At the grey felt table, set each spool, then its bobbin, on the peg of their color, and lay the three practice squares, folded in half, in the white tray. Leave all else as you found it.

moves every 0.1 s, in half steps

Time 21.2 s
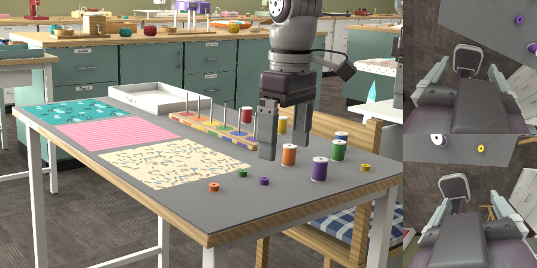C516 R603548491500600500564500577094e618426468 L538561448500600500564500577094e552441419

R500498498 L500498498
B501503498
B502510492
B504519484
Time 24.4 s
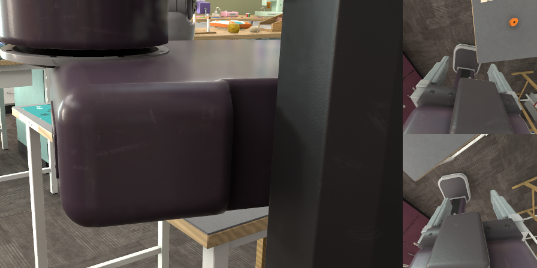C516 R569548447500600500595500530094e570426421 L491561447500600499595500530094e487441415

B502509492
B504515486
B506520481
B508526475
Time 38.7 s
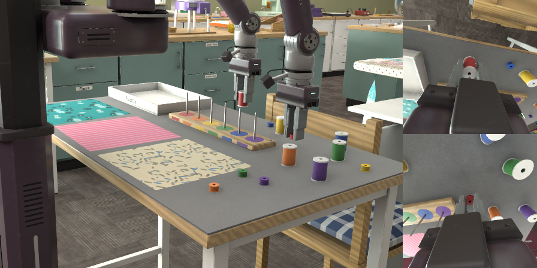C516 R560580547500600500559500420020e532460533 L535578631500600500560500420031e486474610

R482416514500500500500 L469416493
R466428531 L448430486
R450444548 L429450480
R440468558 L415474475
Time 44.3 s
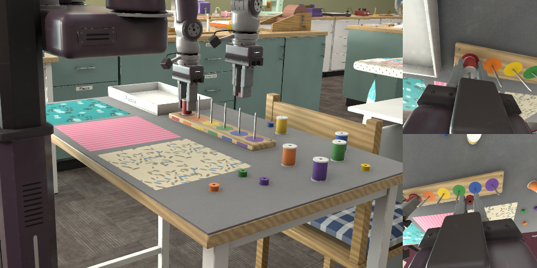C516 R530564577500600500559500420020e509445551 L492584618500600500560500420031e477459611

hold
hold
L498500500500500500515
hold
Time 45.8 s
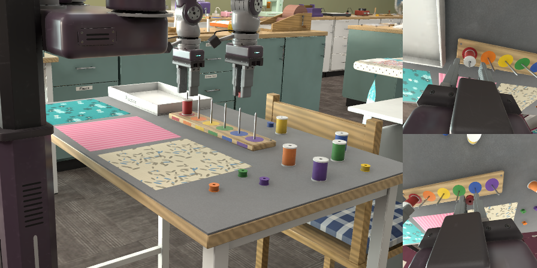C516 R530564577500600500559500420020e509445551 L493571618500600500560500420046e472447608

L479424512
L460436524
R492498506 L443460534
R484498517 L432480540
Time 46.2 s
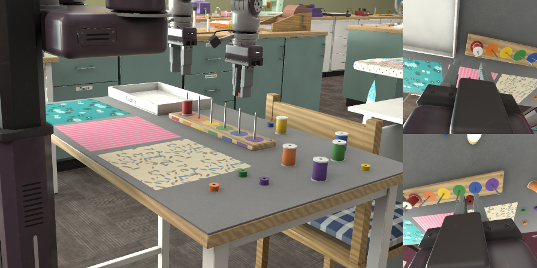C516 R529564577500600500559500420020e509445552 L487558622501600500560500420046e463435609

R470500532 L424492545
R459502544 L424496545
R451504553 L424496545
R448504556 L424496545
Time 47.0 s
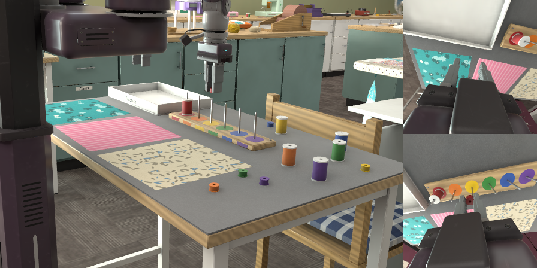C516 R510565599501600499559499419020e496449564 L454556642501600499560499420046e442431624

R448502558 L429496543
R450502558 L434496538
R450502557 L446496531
R453502553 L463496520
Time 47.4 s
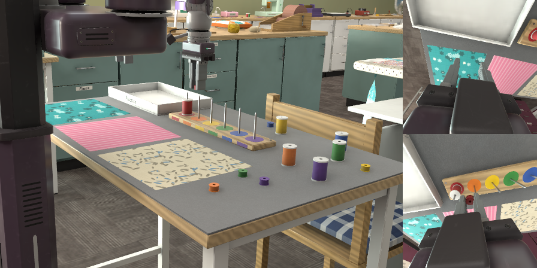C516 R499566612501600499559499420020e488454570 L441555651501600499560499420046e432431629

R464502541 L479496510
R475500527 L491498502
R487498513
hold
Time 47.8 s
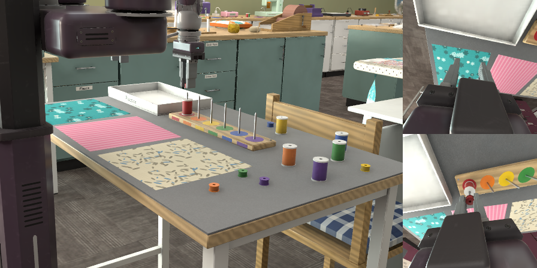C516 R493567619500600500559500420020e484457573 L438555652500600500560500420046e431431630

hold
hold
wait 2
R501500496 L501498496
hold
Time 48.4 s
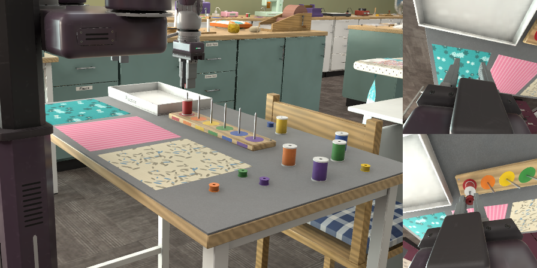C516 R493567619500600500559500420020e484457573 L438555652500600500560500420046e431431630

R501498496
hold
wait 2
R498502498
R498506498
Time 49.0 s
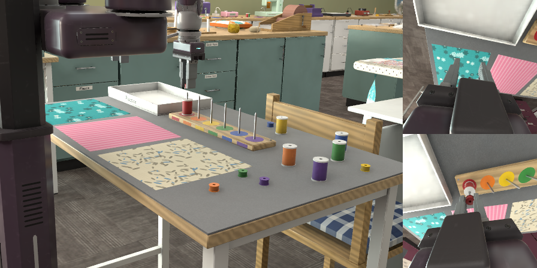C516 R493567619500600500559500420020e485458573 L438555652500600500560500420046e431431630

R498510498
R498510498
R498508498
R501508496
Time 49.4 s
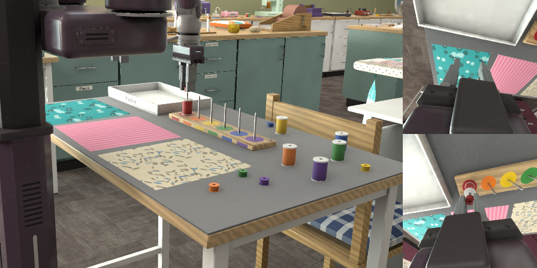C516 R492570619500600500559500420020e484459574 L438555652500600500560500420046e431431630

R501510496
R500510498
R500510498
R500510498
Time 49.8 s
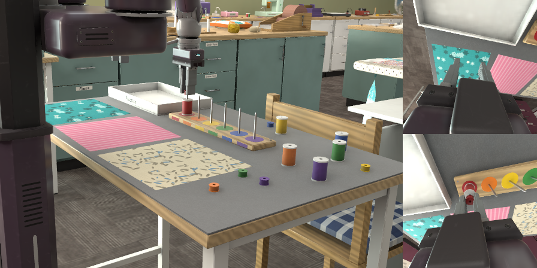C516 R493572619500600500559500420020e485461575 L438555652500600500560500420046e431431630

R501510496
R501510496
R500510498
R500508498
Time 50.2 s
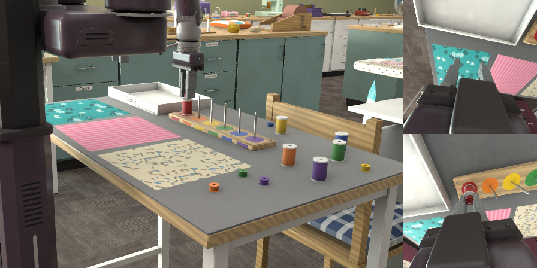C516 R493575619500600500559500420020e485463575 L438555652500600500560500420046e431431630

hold
hold
R501500496500500500526
hold
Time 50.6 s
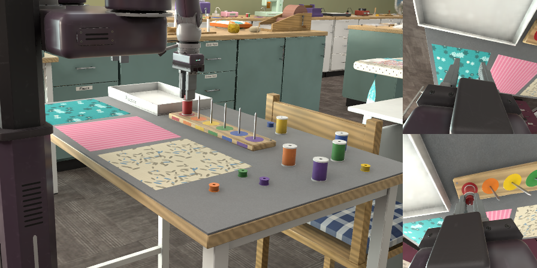C516 R493575619500600500559500420028e485464575 L438555652500600500560500420046e431431630

hold
R498498498
hold
hold
R500496498
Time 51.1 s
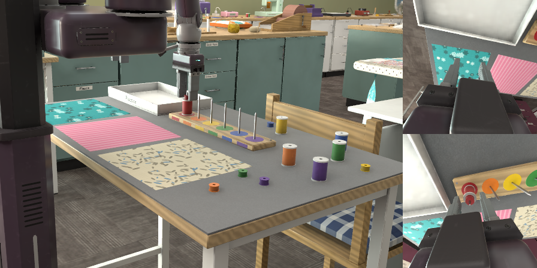C516 R493575619500600500559500420046e485464575 L438555652500600500560500420046e431431630

R500486498
R501472496
R505456487
R512442476
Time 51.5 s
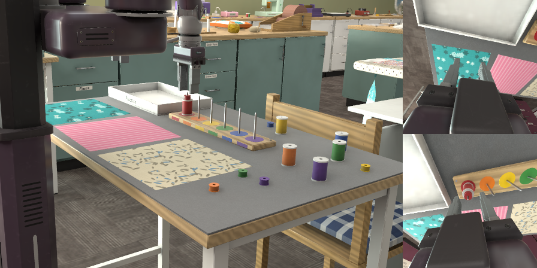C516 R494568617500600500559500420046e485459574 L438555652500600500560500420046e431431630

R524454456
R537476435
R546492422
R546498422
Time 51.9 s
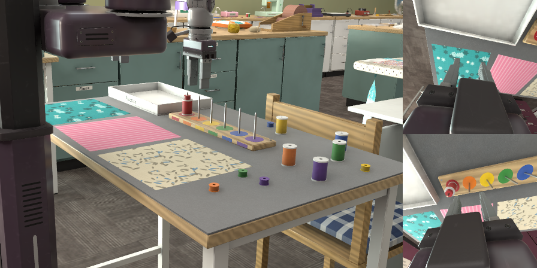C516 R502564604500600501559501420046e490450567 L438555652500600500560500420046e431431630

R546500422
R547500420
R547500420
R547500420
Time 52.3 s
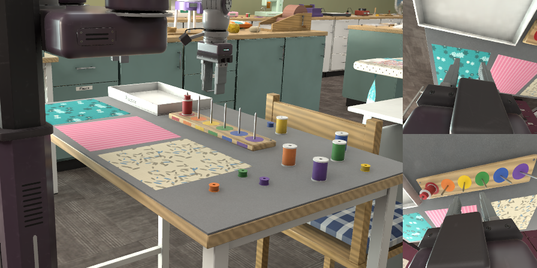C516 R512564588500600501559501420046e497445560 L438555652500600500560500420046e431431630

R547500420
R547500420
R547498420
R547500420
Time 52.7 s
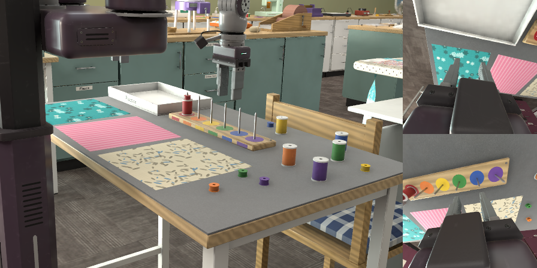C516 R522564572500600501559501420046e506443551 L438555652500600500560500420046e431431630

R547500420
R546500422
R546500422
R547500420
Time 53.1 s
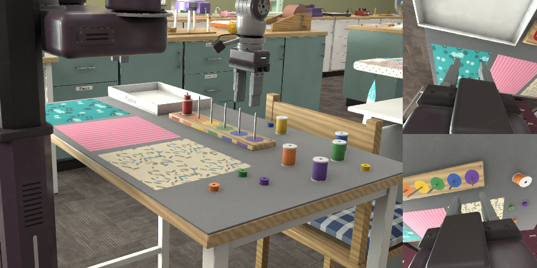C516 R533564555500600501559501420046e514442541 L438555652500600500560500420046e431431630

R547500420
R547500420
R546500422
R546500422
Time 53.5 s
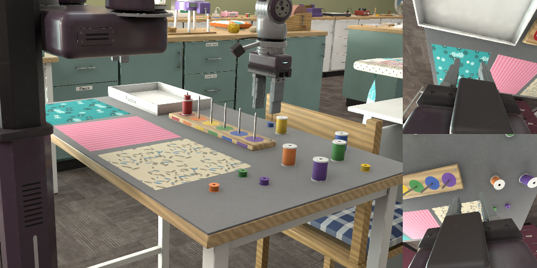C516 R543565539500600501559501420046e521441530 L438555652500600500560500420046e431431630

R546504422
R546508422
R539526435
R529546451
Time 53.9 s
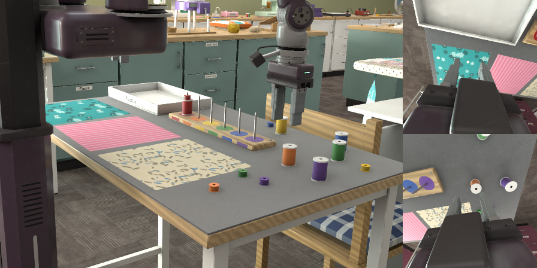C516 R552569525499600501559501420046e528445519 L438555652500600500560500420046e431431630

R517548469
R507538485
R501522496
hold
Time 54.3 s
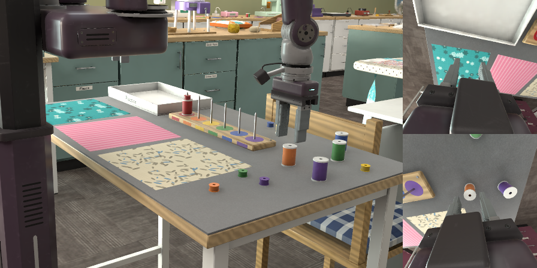C516 R554576522500600500559500420046e533452517 L438555652500600500560500420046e431431630

hold
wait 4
R498500500
hold
hold
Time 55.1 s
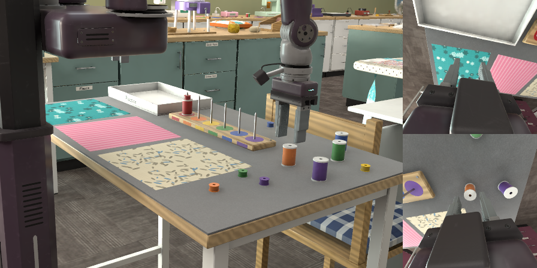C516 R554576522500600500559500420046e533452518 L438555652500600500560500420046e431431630

R500504500
R500514498
R498524498
R498532498
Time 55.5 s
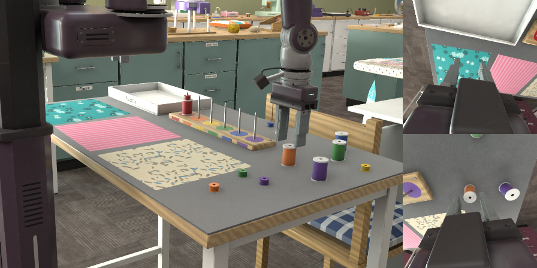C516 R554579522500600500559500420046e534455518 L438555652500600500560500420046e431431630

R500536498
R498536498
R498528500
R498518500
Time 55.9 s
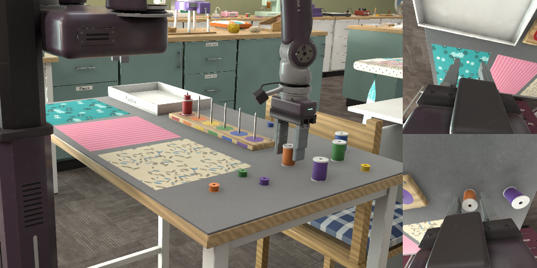C516 R554587522500600500559500420046e536462518 L438555652500600500560500420046e431431630

hold
hold
hold
hold
R500500500500500500497
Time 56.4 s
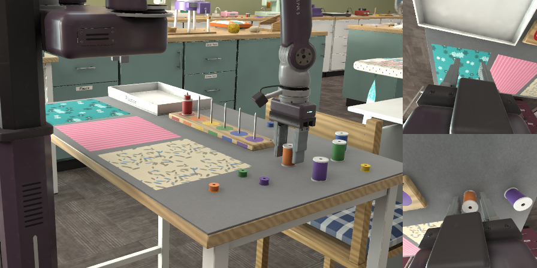C516 R554588522500600500559500420046e537463518 L438555652500600500560500420046e431431630

hold
R498498498500500500497
hold
R498498500500500500497
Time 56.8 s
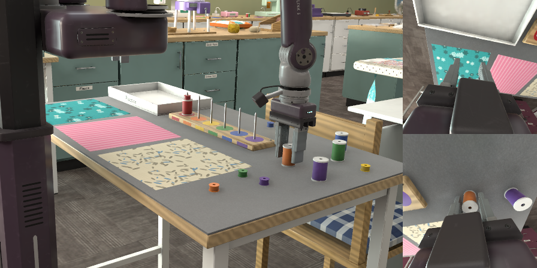C516 R554588522500600500559500420040e537463518 L438555652500600500560500420046e431431630

hold
R500498500500500498497
hold
R498498498500500500497
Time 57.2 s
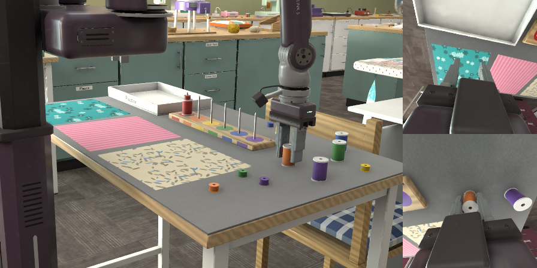C516 R554588522501600500559499420034e536463518 L438555652500600500560500420046e431431630

hold
R498500500500500500497
hold
hold
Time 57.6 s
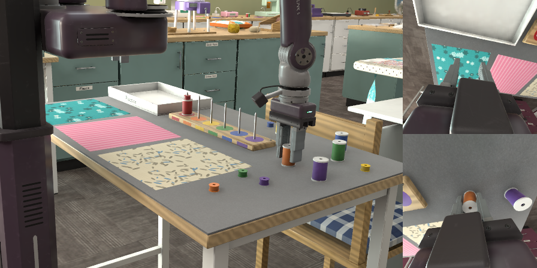C516 R554588522500600500559499420031e536463518 L438555652500600500560500420046e431431630

hold
R498484498
R498468498
R498446500
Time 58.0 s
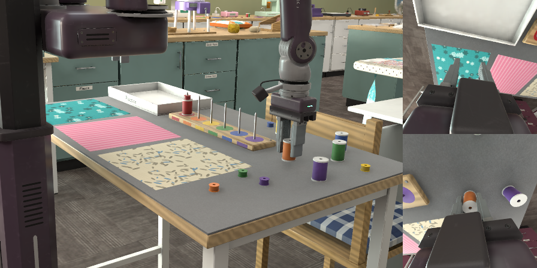C516 R554583522500600500559499420031e536460518 L438555652500600500560500420046e431431630

R498430502
R494418507
R491416514
R478430534500500502497
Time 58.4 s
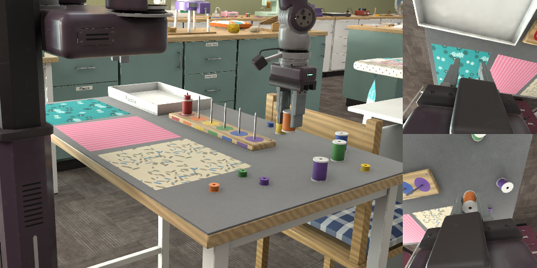C516 R552566525501600500559499419031e529445518 L438555652500600500560500420046e431431630

R465448554
R458470567
R455488574
R452498575
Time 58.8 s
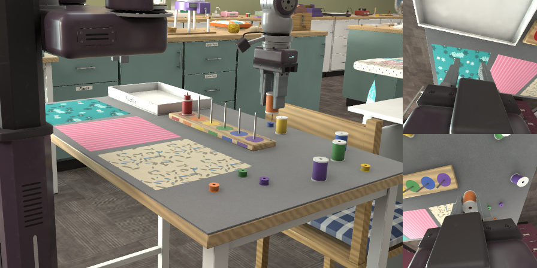C516 R543561539501600499559499419031e521439527 L438555652500600500560500420046e431431630

R452498575
R452498577
R452498577
R452500575
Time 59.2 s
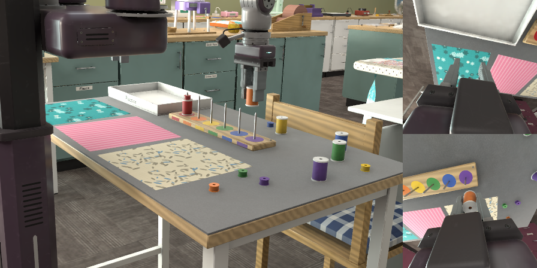C516 R534561554501600499559499420031e514439538 L438555652500600500560500420046e431431630

R452500575
R452500577
R452500577
R452498577
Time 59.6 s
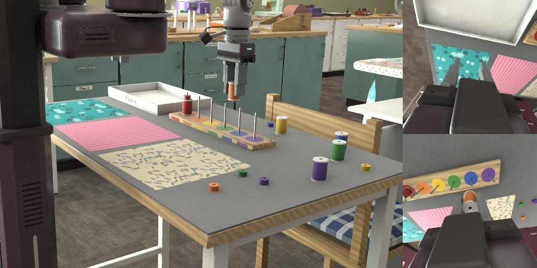C516 R523561572501600499559499420031e506440549 L438555652500600500560500420046e431431630

R452498577
R452500575
R454500576
R454500578
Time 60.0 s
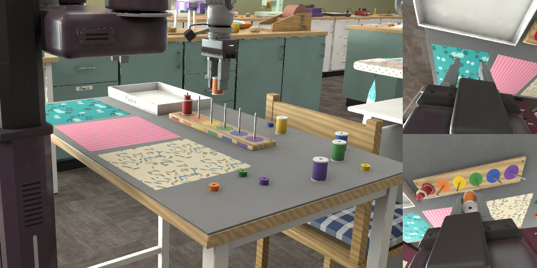C516 R514561587500600499559499419031e499443557 L438555652500600500560500420046e431431630

R452500577
R455502572
R459506565
R469510548
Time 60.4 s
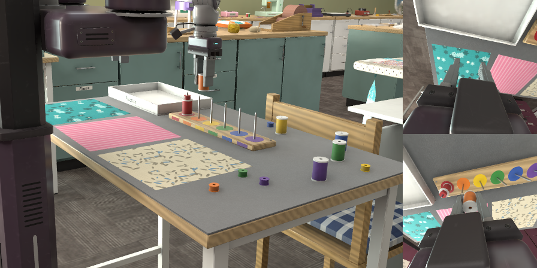C516 R504562602500600499559499419031e492447565 L438555652500600500560500420046e431431630

R478510532
R490506516
hold
hold
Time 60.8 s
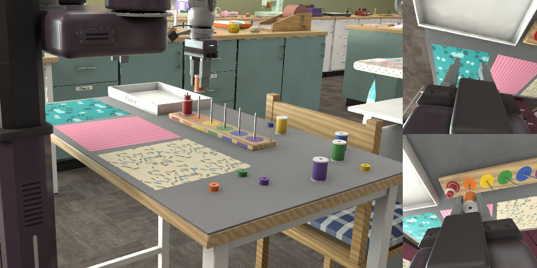C516 R502564607500600499559499420031e490450568 L438555652500600500560500420046e431431630

hold
hold
hold
R498502498
R500508498
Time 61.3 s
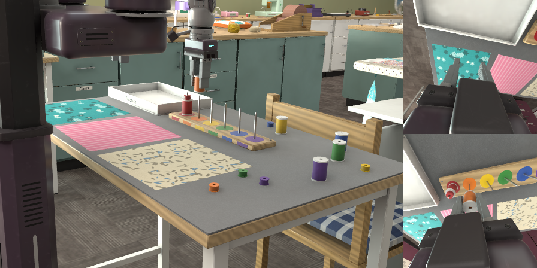C516 R501564607500600500559500420031e490450568 L438555652500600500560500420046e431431630

R500510498
R500510498
R499510496
R499510496
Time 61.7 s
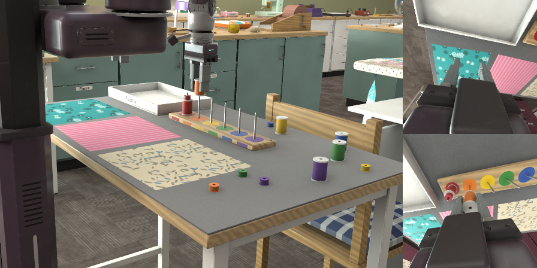C516 R502567607500600500559500420031e491452568 L438555652500600500560500420046e431431630

R498508498
R498508498
R500510498
R500510498
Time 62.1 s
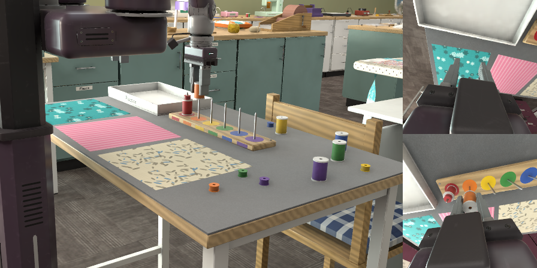C516 R502569607500600499559500420031e491454569 L438555652500600500560500420046e431431630

R500510498
R498510498
R498510498
R498508498
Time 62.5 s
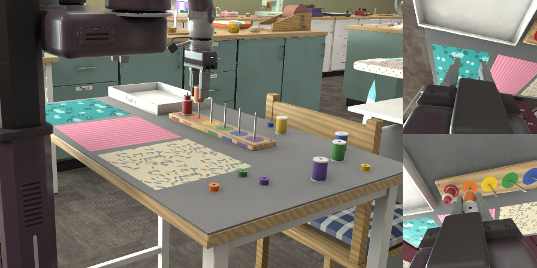C516 R501572607500600500559500420031e491456570 L438555652500600500560500420046e431431630

R501508496
R500510498
R500510498
R500510498
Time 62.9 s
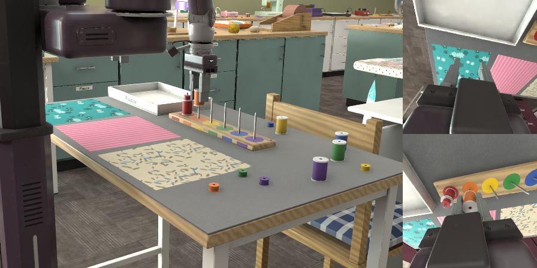C516 R502574607500600500559500420031e491458571 L438555652500600500560500420046e431431630

R499510496
R498510498
R500508498
R500508498
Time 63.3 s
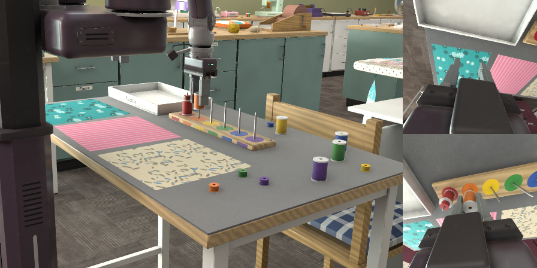C516 R502576607500600500559500420031e491460571 L438555652500600500560500420046e431431630

R498510498
R498510498
R500508498
R501510496
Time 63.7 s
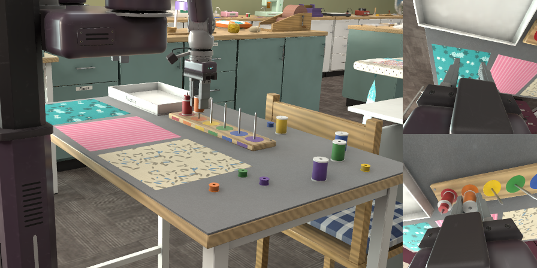C516 R502579607500600500559500420031e491462572 L438555652500600500560500420046e431431630

R501510496
R498510498
R498508500
R500508498
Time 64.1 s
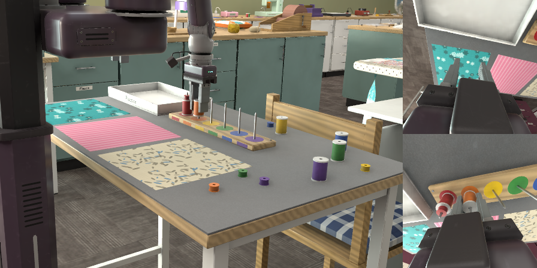C516 R502582607500600500559500420031e492464572 L438555652500600500560500420046e431431630

R500510498
R498510498
R498506498
hold
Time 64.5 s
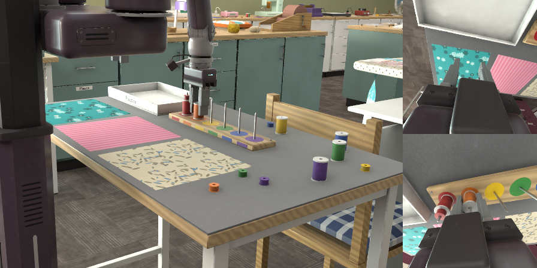C516 R502584607500600500559500420031e492466573 L438555652500600500560500420046e431431630

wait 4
R501498496
hold
hold
R498498498500500500509
